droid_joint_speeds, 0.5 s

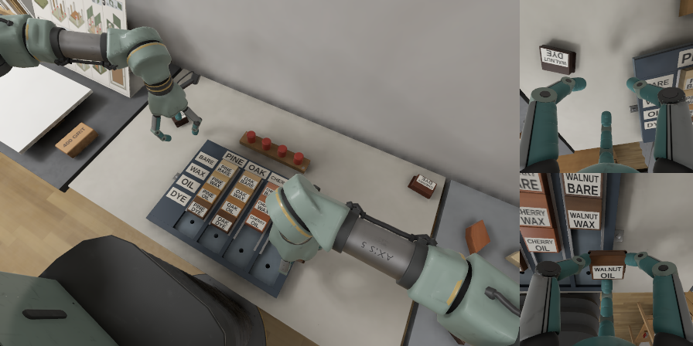R joints 92 33 -101 125 -127 102 -8, 388 -129 74, 1 -6 -100, -35 -94 5, 45, tips 0 -33 147, 31 19 147, -19 12 144. L joints 95 53 -105 103 -117 93 -46, 485 299 74, 0 0 -100, 36 -93 0, 67, tips 0 42 147, 36 -21 147, -36 -21 146. Torso joints 390. Base. Camera 253 -149 655, 37 28 -88, 58 -81 -2

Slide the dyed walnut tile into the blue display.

[-0.11, -0.16, -0.02, 0.26, -0.17, 0.10, 0.48, 0.79, 0.000, 0.000, 0.000, 0.000, 0.000, 0.000, 0.000, 0.000, 0.000, -0.15, -0.01, 0.12, -0.62, 0.03, 0.02, 0.68, 0.53, 0.000, 0.000, 0.000, 0.000, 0.000, 0.000, 0.000, 0.000, 0.000, 0.000, 0.000, 0.000, 0.000]
